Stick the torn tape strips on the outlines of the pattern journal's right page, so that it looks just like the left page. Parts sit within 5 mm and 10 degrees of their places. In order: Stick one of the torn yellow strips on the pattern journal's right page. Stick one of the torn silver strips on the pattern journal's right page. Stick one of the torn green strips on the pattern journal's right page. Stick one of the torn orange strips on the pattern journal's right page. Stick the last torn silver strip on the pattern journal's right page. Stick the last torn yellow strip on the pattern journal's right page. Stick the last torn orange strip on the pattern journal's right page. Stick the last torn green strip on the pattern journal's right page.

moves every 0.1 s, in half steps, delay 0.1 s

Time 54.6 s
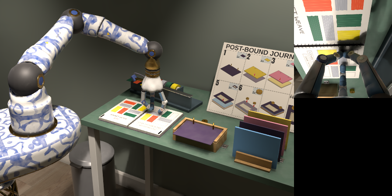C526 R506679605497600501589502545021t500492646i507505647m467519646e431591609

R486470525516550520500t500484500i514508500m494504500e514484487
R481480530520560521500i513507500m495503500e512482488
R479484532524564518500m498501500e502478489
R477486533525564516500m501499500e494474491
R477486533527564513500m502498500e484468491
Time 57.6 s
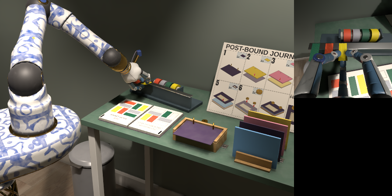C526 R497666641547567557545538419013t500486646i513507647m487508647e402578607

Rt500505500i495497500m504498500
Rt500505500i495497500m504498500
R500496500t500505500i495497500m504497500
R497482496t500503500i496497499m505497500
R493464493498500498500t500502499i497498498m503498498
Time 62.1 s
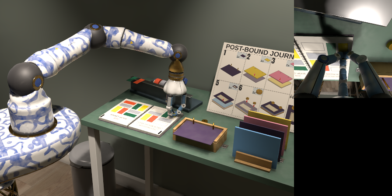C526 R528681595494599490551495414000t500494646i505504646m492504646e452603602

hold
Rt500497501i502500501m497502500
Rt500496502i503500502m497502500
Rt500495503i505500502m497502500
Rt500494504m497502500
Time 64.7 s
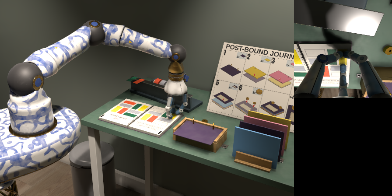C526 R530681599500600501549501413021t500491647i507504647m467519646e451600602

R450448540523506484500t500493500i505504500m496501500e425438524
R416458566533508478500t500485500i514508500m493504500e388424531
R393470580538508475500m495503500e366422524
R387474583540510472500m498501500e358424512
R385476584537510471500t500497500i504502500m501500500e357434497
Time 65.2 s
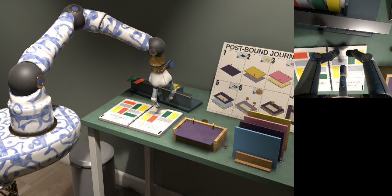C526 R515672612516596524546515412041t500479647i517510647m462522647e430584607

R385478584537510471500m503499500e358452491
R387478583537510471500m504498500e356478490
R397482582535510471500m504498500e359510495
R445494575527508479500m504497500e404536507
R492506569518504487500m504497500e458548518
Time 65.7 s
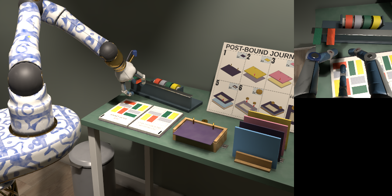C526 R487665635542575552545533417043t500476647i521512647m465520647e393575605

R521510557511502492500m504497500e499538518
R524506540m505498500e513524514
R516502520m504498500
Rm504498500
Rm504498500
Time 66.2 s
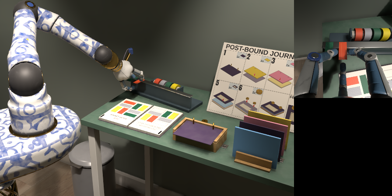C526 R488666647548567557545537419038t500476647i521512647m471517647e389583608

R500500500m504497500
R500500502t500503500i498498500m502499500
R503500504t500505500i496497500m505497500
R503500504t500505500i496497500
R503500504t500505500i495498500m505497500
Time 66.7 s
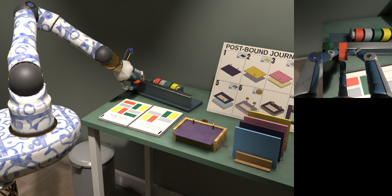C526 R488666648548567557545537419032t500478647i519511647m476514647e389583609

Rt500505500i495498500m505497500
Rt500505500i495497500m505497500
Rt500505500i495497500m505497500
Rt500505500i495497500m505497500
Rt500505500i495497500m505497500
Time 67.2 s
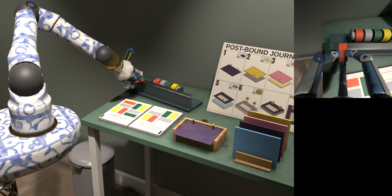C526 R489666648548567557545537419015t500486647i512507647m484509647e390583609

Rt500505500i495497500m505497500
Rt500505500i495497500m505497500
Rt500505500i495497500m505497500
R500496500m505497499
R497482496m506497499
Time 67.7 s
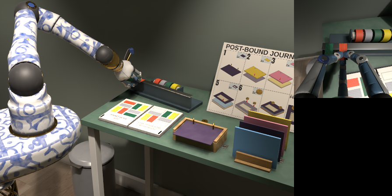C526 R489666648548567557545537419002t500493647i507504648m490506647e390583609

R495464493500498502500t500506497i492495495m507496496
R487450484500494502500t500510494i487492491m511493492
R483448475500488500500t500511493i485491490m513492491
R472464460498472500500t500510495i487492492m511493493
R466484447496454503500t500510495i486491491m512493493
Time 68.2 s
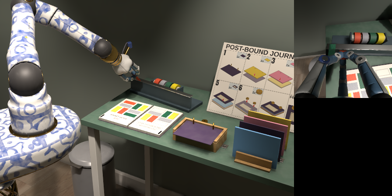C526 R486657645545567559548537421000t500494647i505504648m492505647e389574603

R484502446496442503500t500511494i485491490m514492492e574492507
R508512454496436503500t500512493i484490489m514492491e609512519
R530520462494432503500e634528520
R539524467495430505500e643538513
R543524468494430503500e637548504
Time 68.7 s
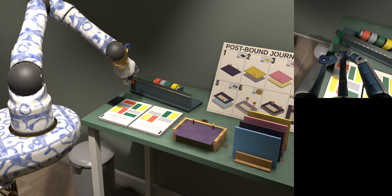C526 R483658633512570570580535452000t500494647i505504648m492505647e408573605

R543524468494430501500e627554495
R543524466494430501500e618556489
R543526466496430501500t500510495i487491491m512493493
R541526468496430499500t500508496i489492493m510494494e602546469
R539524471497432496500e592534459
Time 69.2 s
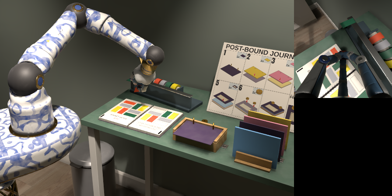C526 R493664625470574560594534505000t500494647i505504648m492505647e440586603

R538522473497434494500t500510495i487492492m511494493e585526452
R542524472497440492500t500511494i486491490m513493492e573530454
R549526469489458482500t500512493i484490489m514492491
R549528469481480471500
R535520479474494460500
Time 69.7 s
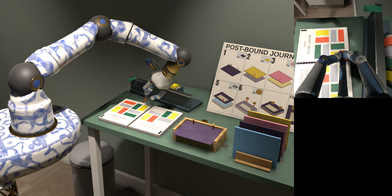C526 R504671615449580531580530552000t500494647i505504648m492504647e459594593

R520512488473498454500
R509504494471500450500
R504504497471502450500e401488559
R500504500471502454500
R498504500474502456500
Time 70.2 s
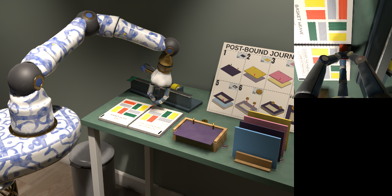C526 R510675611483598509586511550000t500494647i505504648m492504647e444591603

R498502500479502463500
R498500500485502474500
R500500500491500485500t500510495i487491491m512493493
R500500500495500493500t500509495i488492492m511494493
Rt500508496i489492493m510494494
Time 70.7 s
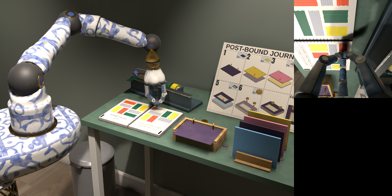C526 R511676611509599494587495549000t500494647i505504648m492504647e427593611

hold
hold
R501502496502496500500
R507506493502492500500
R510510490
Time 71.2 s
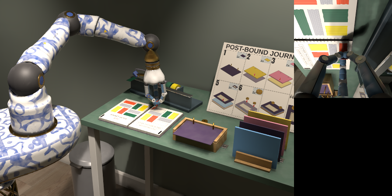C526 R511676611511599493586494550000t500494647i505504648m492504647e427593611

R511514492
R509516494
R508516497
R504518497
R502518498
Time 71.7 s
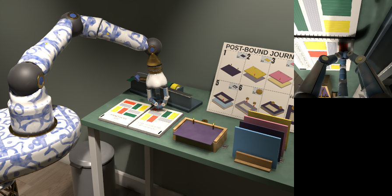C526 R514679609511599494585494552000t500494647i505504648m492504647e430595611

R500512500
Rt500509495i488492492m511494493
R500508500500498502500t500510494i487491491m513493492
Rt500511494i486491490m514492491
R500508500500500500500t500512494i485490490m515492491
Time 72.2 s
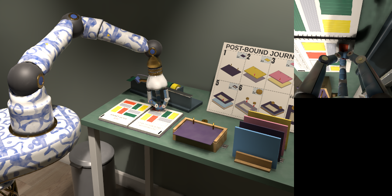C526 R514681609511599494585494552000t500494647i505504647m491504647e430595611

hold
Rt500498500i499500500m497502500
Ri500499500
hold
Rm497502500
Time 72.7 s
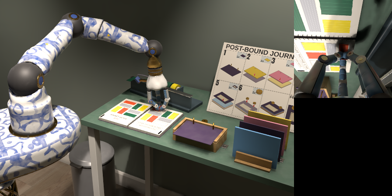C526 R514681609511599494585494552001t500493647i505504647m489505647e430595611

Rm497502500
hold
Rm497502500
hold
hold
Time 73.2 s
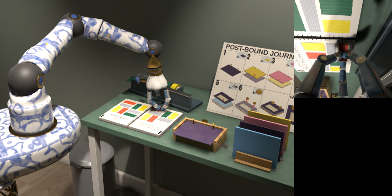C526 R514681609511599494585494552004t500493646i505504647m485507647e430595611

hold
Rm491506498
Ri500500501
R500504500m490506498
R500502500i501500501m488507501
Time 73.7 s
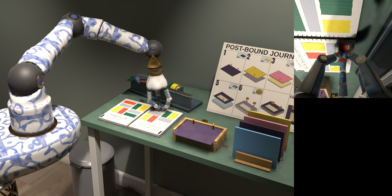C526 R514681609511599494585494553009t500493646i504504647m479512646e430595611

R500494500500500502500m492504502
R498488500503500504500i501499501
R487488508506504511500i500499500m499501501
R476498514509508517500i500499499
R482510513509508515500m500501500
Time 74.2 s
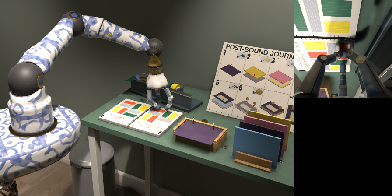C526 R513679610507600496586496552019t500492647i506504648m468518647e431593610

R491516506506504511500
R496512501i500500499m499501499
R498506500
Rm499500500
Ri501499500
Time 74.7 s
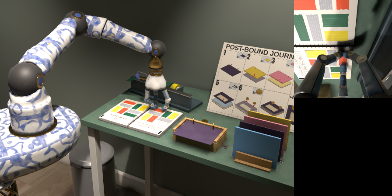C526 R510681611499600500587501548020t500492647i506505647m467519646e434593608

R500500500502502502500
R498476502505508505500i500499500
R495454507506518511500t500499500i500501500e506482491
R481452518511536514500t500492500i506504500m497502500
R465468533516552520500t500484500i514508500m493504500
R457480540520560521500i513507500m494504500
